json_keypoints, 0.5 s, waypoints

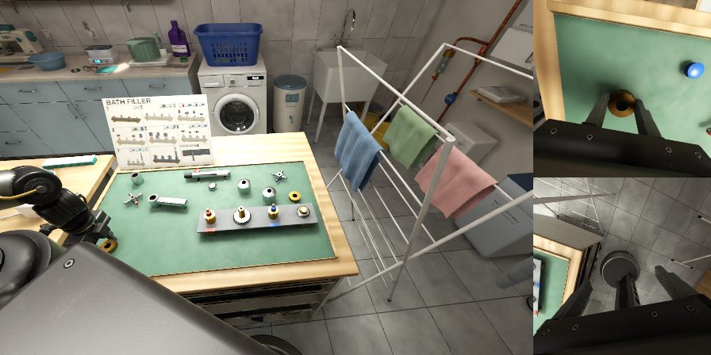R 340 -299 326, 0 0 -100, -42 -91 0, 110. L 183 618 26, 0 0 -100, 90 43 0, 43. Base. Camera 123 34 651, 63 29 -72, 42 -91 0
{"right": {"points": [340.6, -299.5, 446.0, 367.7, -240.6, 325.9, 312.5, -358.3, 326.1]}, "left": {"points": [183.7, 617.7, 146.0, 212.0, 631.4, 25.9, 154.9, 604.5, 26.0]}, "base": [0.0, 0.0, 0.000]}

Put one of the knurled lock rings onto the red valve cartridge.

{"right": {"points": [340.3, -299.9, 446.3, 367.5, -241.0, 326.2, 312.2, -358.7, 326.4]}, "left": {"points": [211.4, 598.6, 187.6, 234.2, 612.5, 67.6, 188.7, 585.0, 67.5]}}
